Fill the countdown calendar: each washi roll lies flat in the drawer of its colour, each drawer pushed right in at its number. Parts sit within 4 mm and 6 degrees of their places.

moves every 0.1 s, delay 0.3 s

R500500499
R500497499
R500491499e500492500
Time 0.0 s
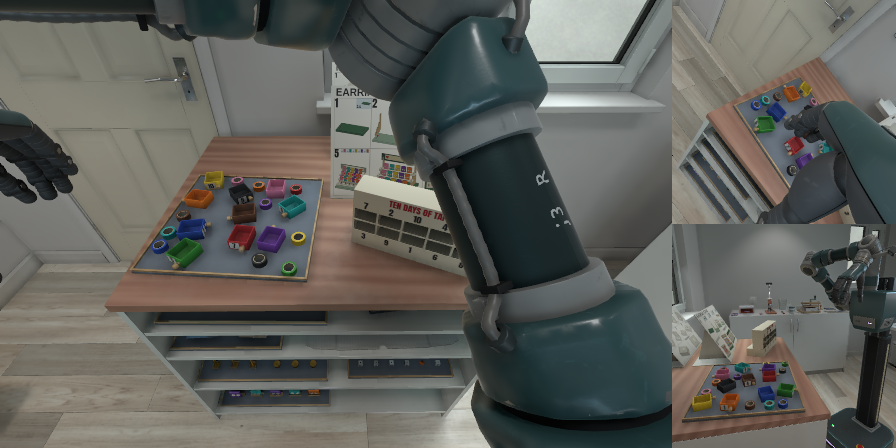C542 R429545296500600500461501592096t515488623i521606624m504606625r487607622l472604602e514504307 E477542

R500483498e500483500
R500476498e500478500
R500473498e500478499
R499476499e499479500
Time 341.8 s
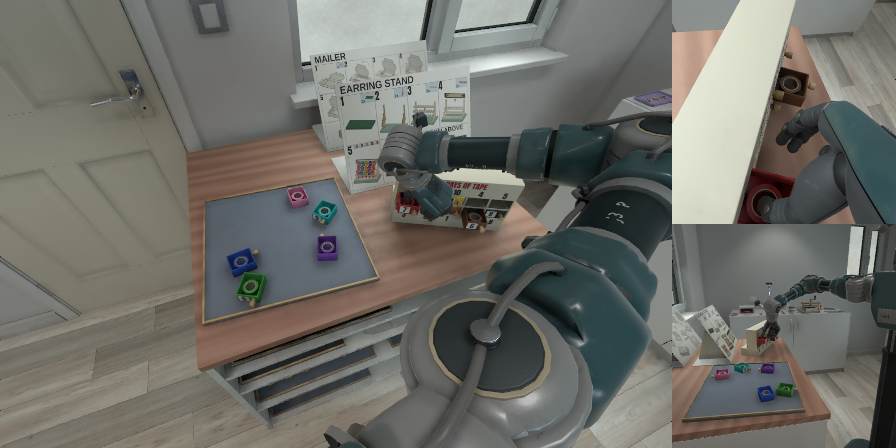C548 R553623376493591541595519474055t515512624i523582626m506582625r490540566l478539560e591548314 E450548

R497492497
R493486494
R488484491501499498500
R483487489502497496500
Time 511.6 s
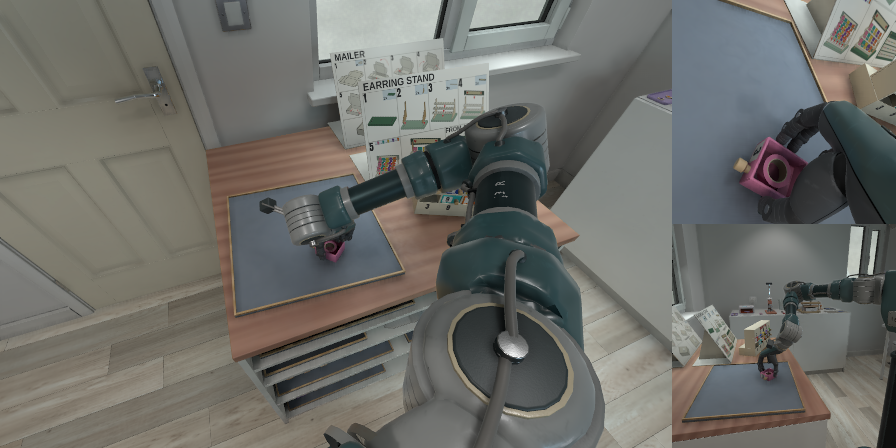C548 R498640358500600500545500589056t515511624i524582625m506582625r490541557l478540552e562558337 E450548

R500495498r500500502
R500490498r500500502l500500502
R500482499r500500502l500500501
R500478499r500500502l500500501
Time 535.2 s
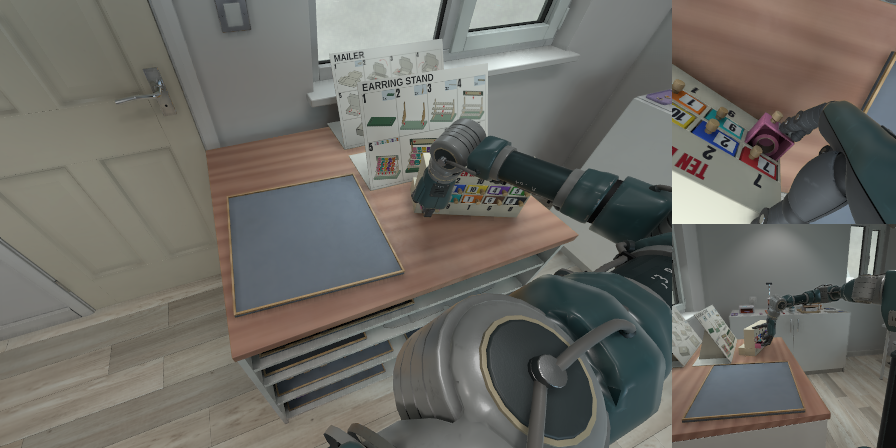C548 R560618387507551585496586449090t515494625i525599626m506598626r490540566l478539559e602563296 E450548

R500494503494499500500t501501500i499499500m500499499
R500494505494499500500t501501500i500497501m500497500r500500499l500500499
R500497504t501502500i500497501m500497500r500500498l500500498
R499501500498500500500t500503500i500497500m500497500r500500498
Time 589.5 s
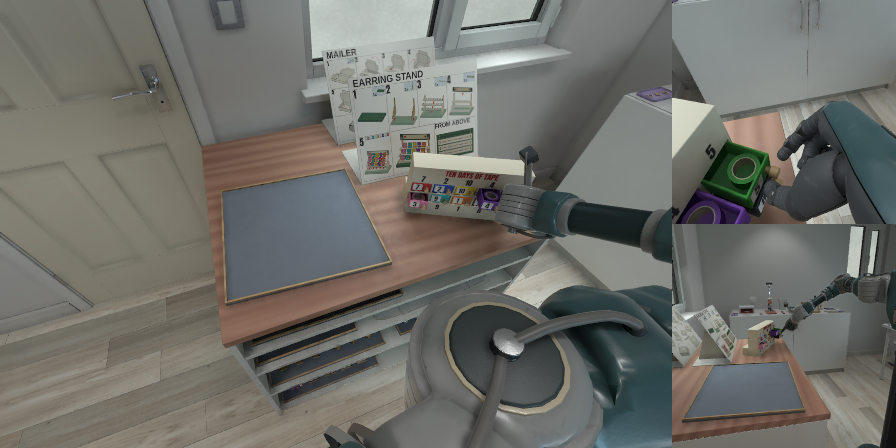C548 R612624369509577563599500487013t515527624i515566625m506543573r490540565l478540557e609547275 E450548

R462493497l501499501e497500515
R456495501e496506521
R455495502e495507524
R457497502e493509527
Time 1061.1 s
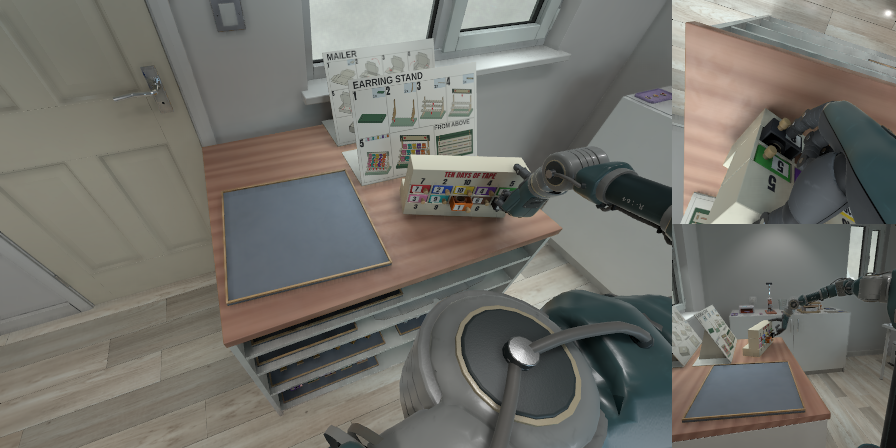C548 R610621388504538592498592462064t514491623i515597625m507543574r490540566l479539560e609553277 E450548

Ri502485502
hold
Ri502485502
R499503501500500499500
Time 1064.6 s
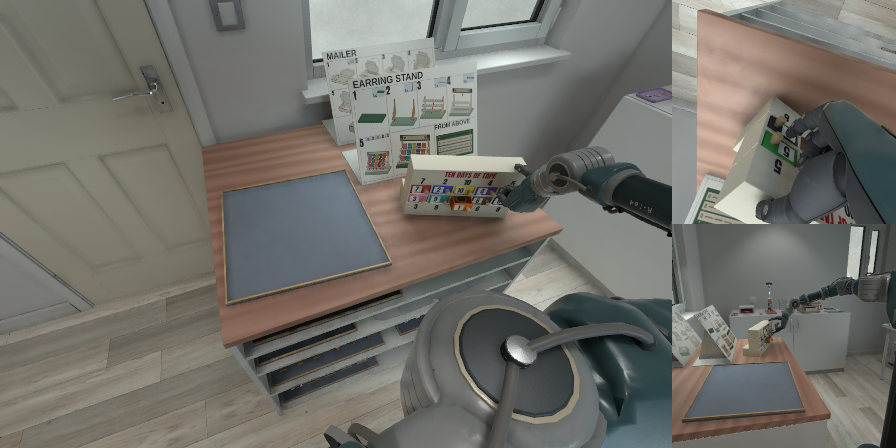C548 R610617389504530595499595470047t515508626i515597625m507543574r490540566l479539560e609552273 E450548

R499490485498497498500t499495499i500497500e501496490
R500493486494493496500t499503499i500491500e501495494
R502497490491489495500t500509499i500488500
R503501494490487494500t500509500i500488500
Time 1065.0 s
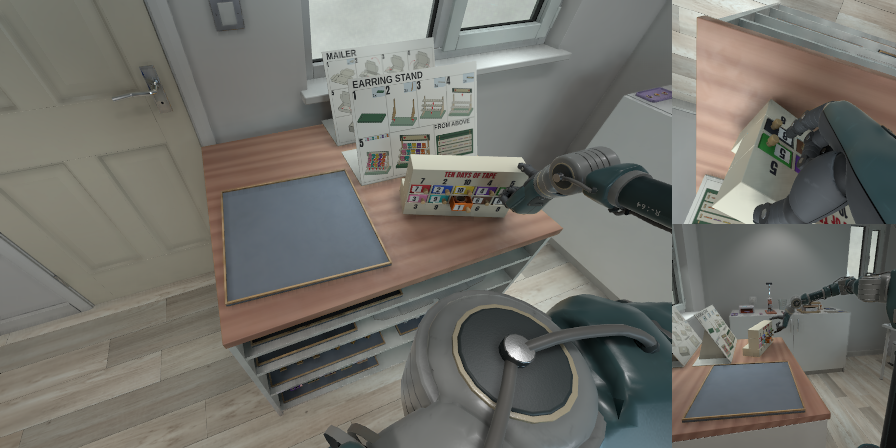C548 R610615385504531595499595469053t516503625i515597625m507543574r490540566l479539560e610551270 E450548

R503504495489487492500t500511500i500488500
R503502495489487491500t500511500i500488500
R503502494490486491500t500509500i500488500
R502503494490486490500t500509500i500489500e497496511
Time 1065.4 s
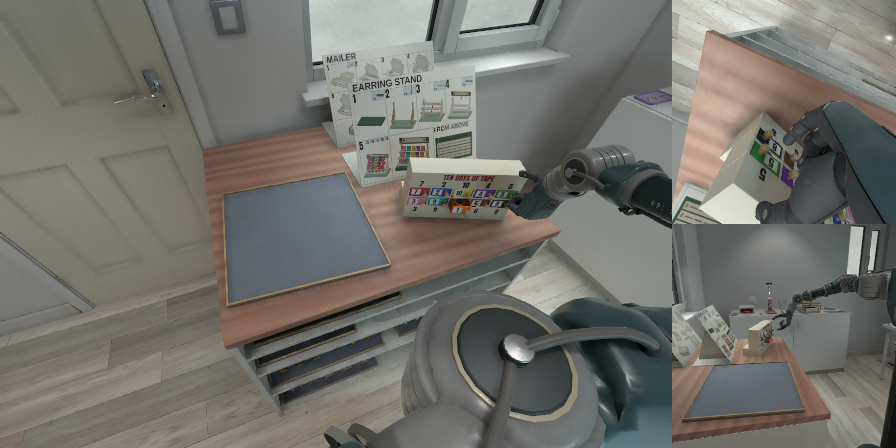C548 R611617381493541591511591459041t515509624i515585625m507543574r490540566l479539560e610550269 E450548

R503503494491487489500t500509500i500494500
R502504495491488489500t500503499i500495499
R502503496492488488500t501514496i502483495m500500498r500500498l500500498
R502506496492487488500t500500499i500499500m499500500r499500500l500499500
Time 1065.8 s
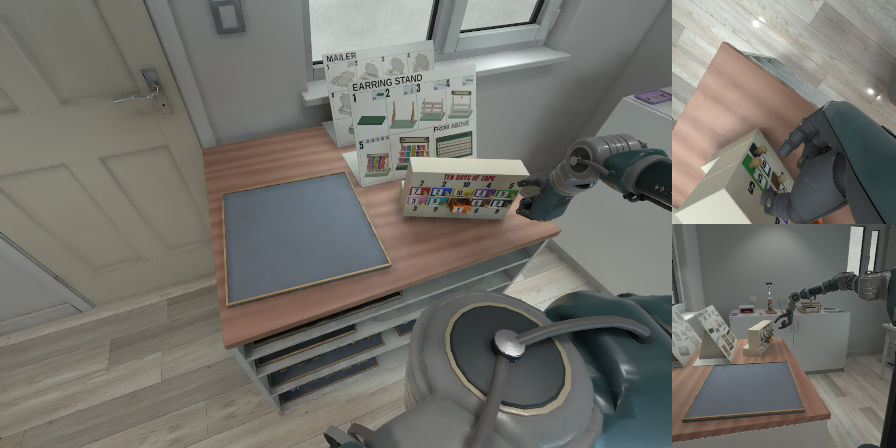C548 R612617378483556581531581451021t515520625i515570626m507543574r490540566l479539560e609545273 E450548

R502506496493487487500t501508499i501495499m500500499r500500499l500500499
R501507497494488486500t500496502i499508502m500500501r500500501l500500501
R500507499495488486500i499506501m500500501
R500508500496488486500e497498513
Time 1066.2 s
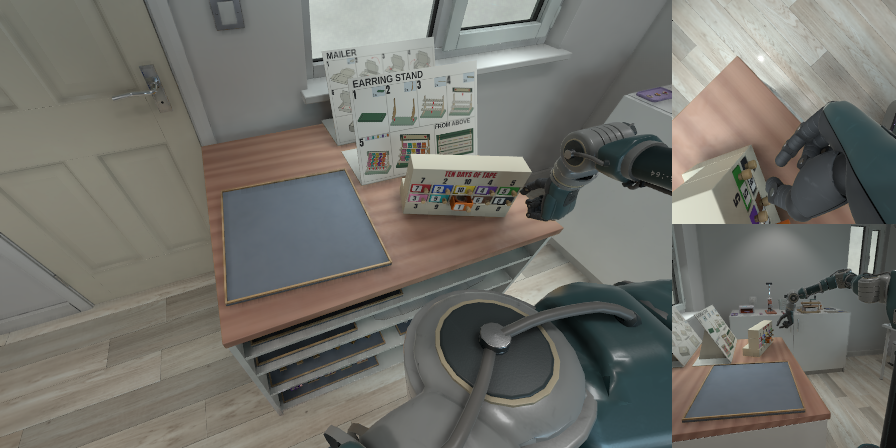C548 R614618376479569570553568449005t515531622i516558623m506543573r490540565l479539559e608540277 E450548

R499509502497488486500e497499513
R498509503498488485500e496498514
R497508504498489484500
R497507505499489484500
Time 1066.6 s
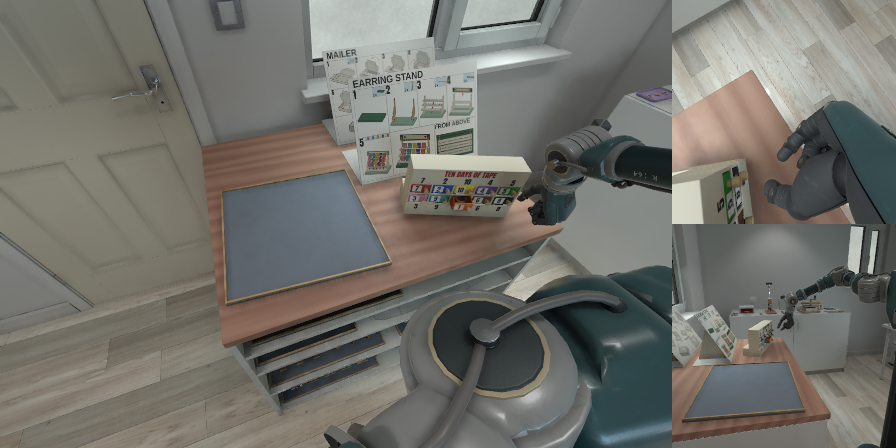C548 R615622375482578560574551456012t515528624i515566625m506544574r490540566l478539559e606537281 E450548

R497507507501489485500
R497507507503489485500
R496507507503489484500
R495507508505489484500
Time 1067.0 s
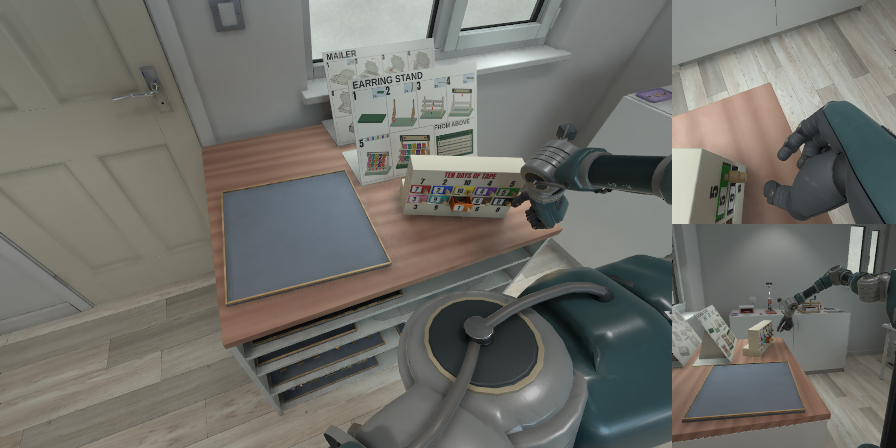C548 R615627376490582556590532469013t515527624i515566625m506544574r490540566l478539560e604536286 E450548

R495506508506490485500e497512513
R496505507505492488500
R497503505504494492500
R498501502503497495500
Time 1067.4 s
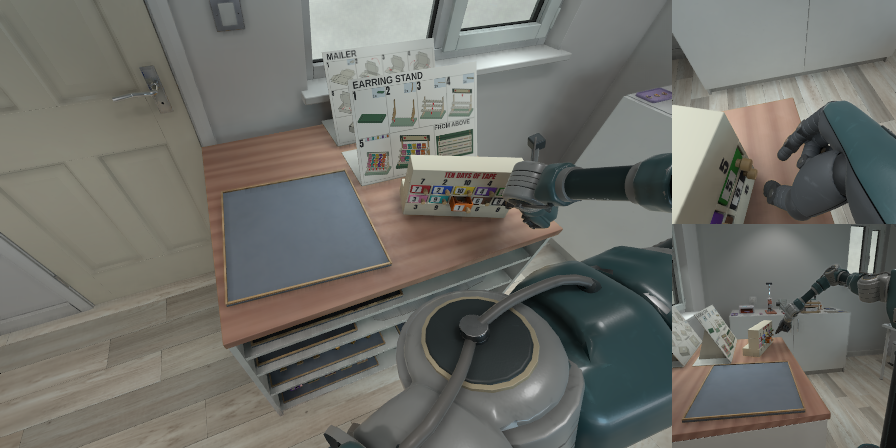C548 R614630380498581559598512486013t515527624i515566625m506544574r490540566l478539560e603537292 E450548

R499500500
hold
hold
hold
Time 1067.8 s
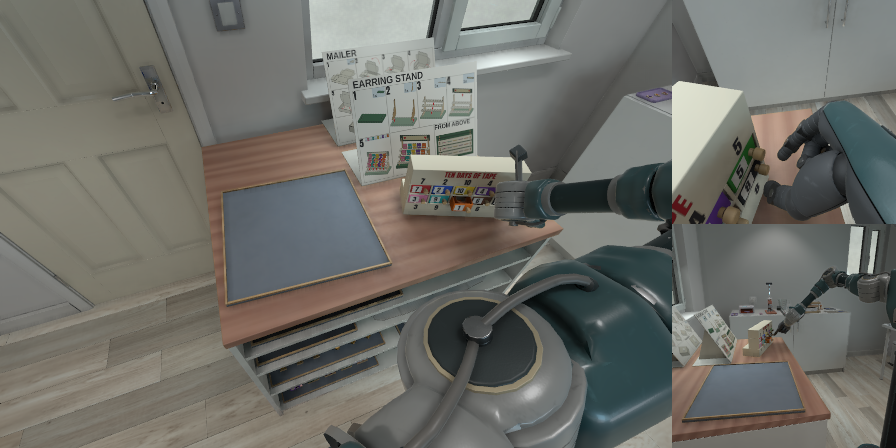C548 R613631382503577564600500495013t515527624i515566625m506544574r490540566l478539560e602539294 E450548

hold
R499500501
R499500502
R499501504
R499502506
R499502507
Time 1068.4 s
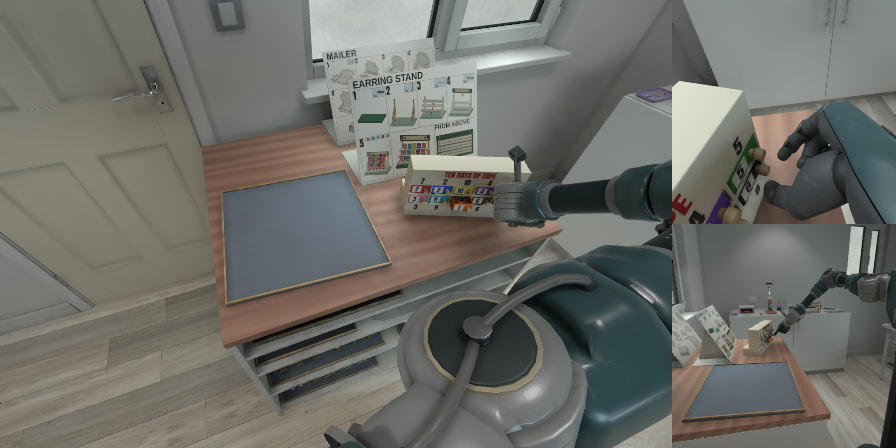C548 R614632383503577564600499495013t515527624i515566625m506544574r490540566l478539560e602540294 E450548

R499502507t500504500i500498500
R499501505t500506500i500496500
R499501503
Rt499505500i500496500
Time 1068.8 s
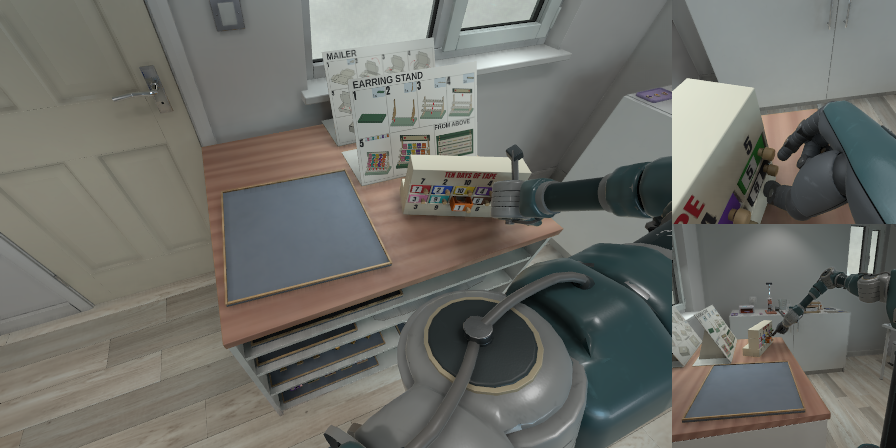C548 R614633385503577564600499495013t515527624i515566625m506544574r490540566l478539560e601541296 E450548

Rt499504500i500496500
Rt500504500i501496500
Rt500501500i500499500
Rt501508497i501493497m500500499r500500499l501500499
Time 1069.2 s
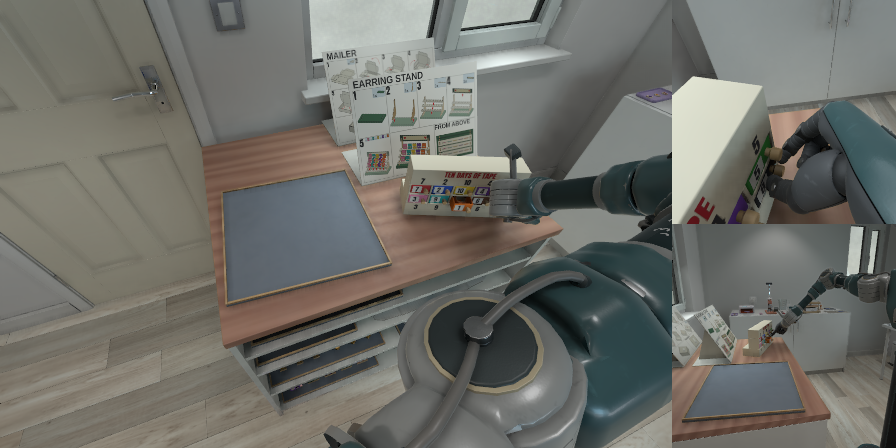C548 R614633387503577564600499495004t515534625i515562625m506543574r490540566l478539560e601541298 E450548

Rt502517494i503485494m500500497r500500497l501500497
Rt502516494
Rt501511496i501491497m500500497r500500497l501500497
Rm500500497r500500497
Rm500500497r500500497l501500498
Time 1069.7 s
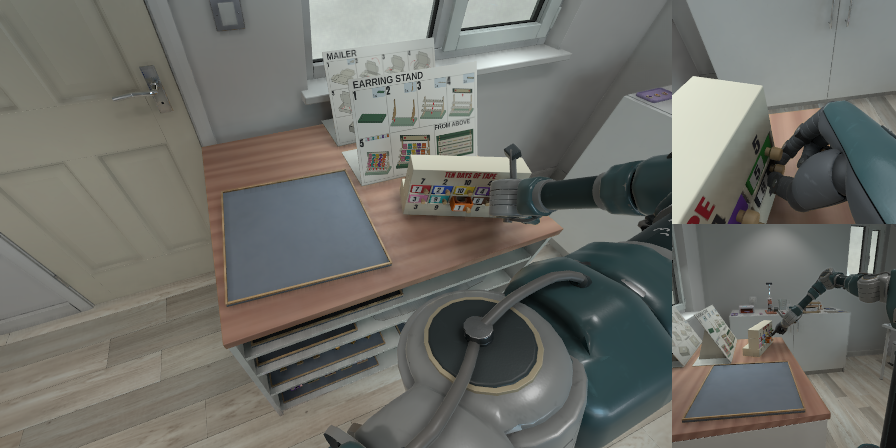C548 R614633387503577564600499495000t515537624i517558624m506544572r490540564l479539558e601541298 E450548

Rm500500497r500500497l500500498
hold
Rm500500497r500501497l500500498
R500499499
Rm500500497l500501498
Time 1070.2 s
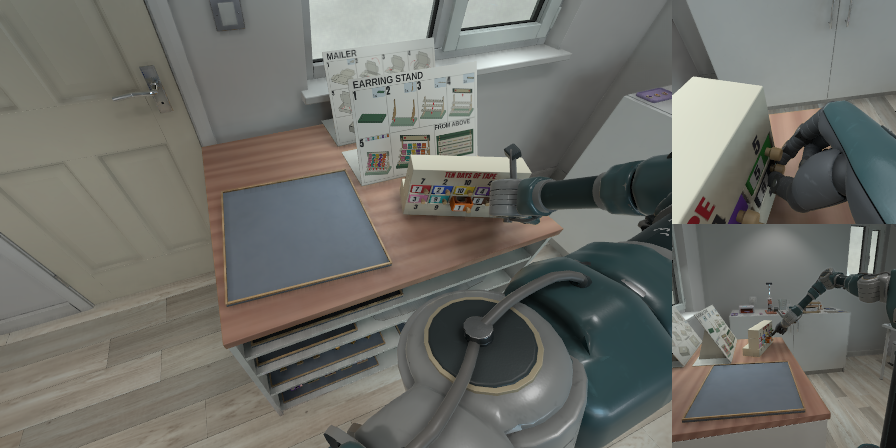C548 R614633387503577564600499495000t515537624i516558624m506544568r490540560l479539554e601541298 E450548

hold
Rm500501498r499501499l500501499
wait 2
Rm500500499r500502499l500501499
R499500498
R499500497
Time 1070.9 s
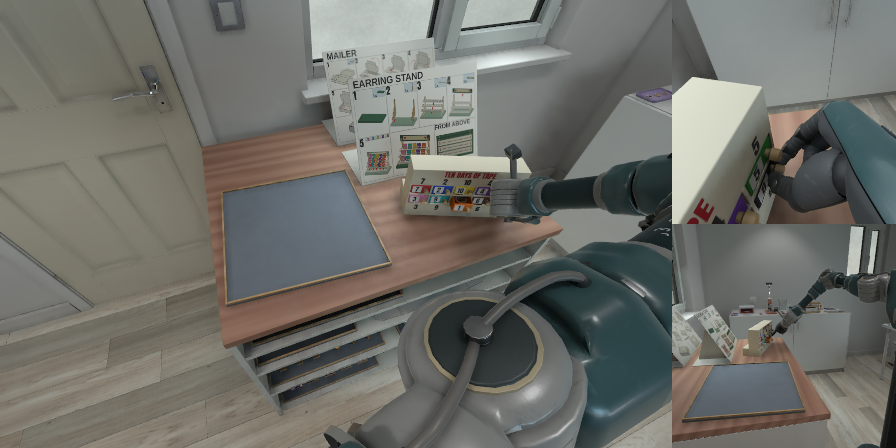C548 R614633387503577564600499495000t515537624i516558624m507545563r490542556l478541551e601541298 E450548

R499500496
R499500496t502512496i502489496
Rt501515495i502487495
R500499497t502518494i503484494
Rt502520492i503482493
Rt502523490i504479491
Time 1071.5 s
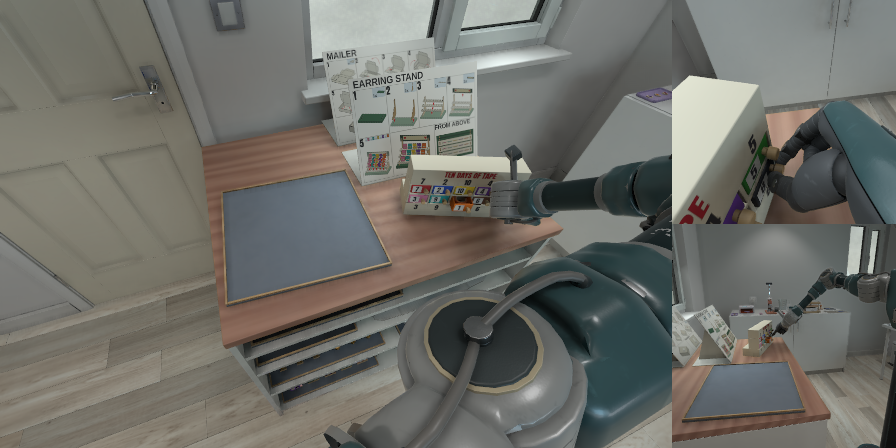C548 R614633386503577564600499495000t515537624i516558624m507545563r490543556l478542551e601541297 E450548

Rt503525488i505477489
hold
R499500498
R499499497
R499499496
R499499495
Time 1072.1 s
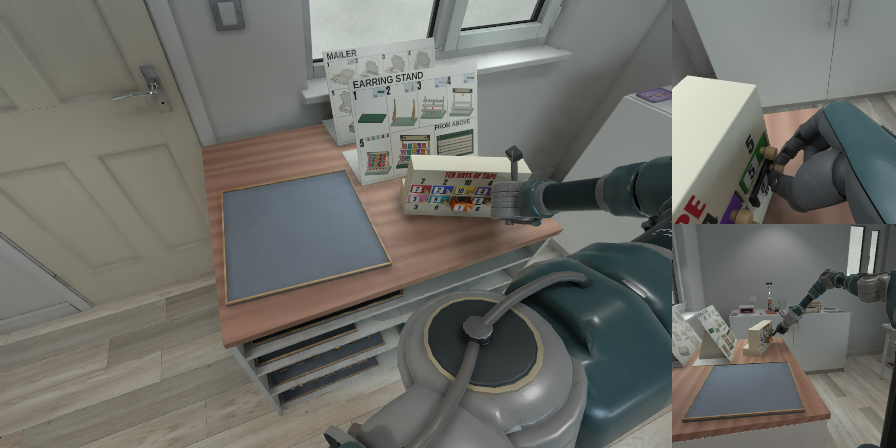C548 R614633385503577564600499495000t516537624i516557624m507545563r490543556l478542550e601541297 E450548

R499500494
R499499494
R499499494
R499499494
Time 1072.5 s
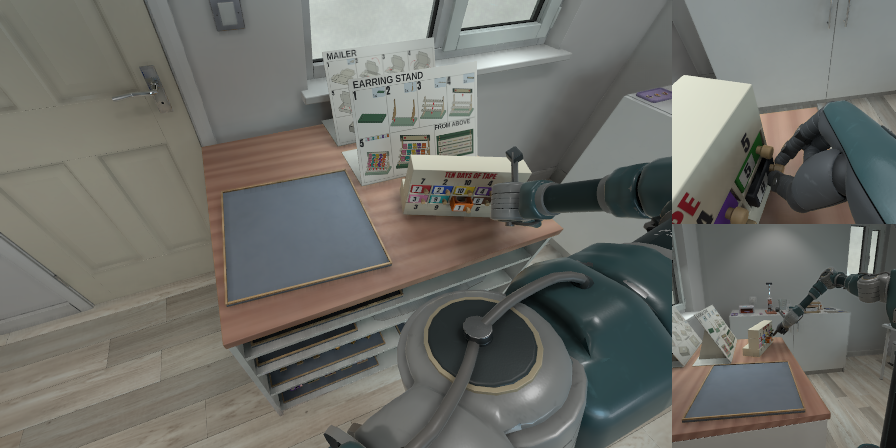C548 R614633384503577564600499495000t516538623i516557624m507545563r490543556l478542550e601541296 E450548

R499500494
R500499494
R500499494
R499499494
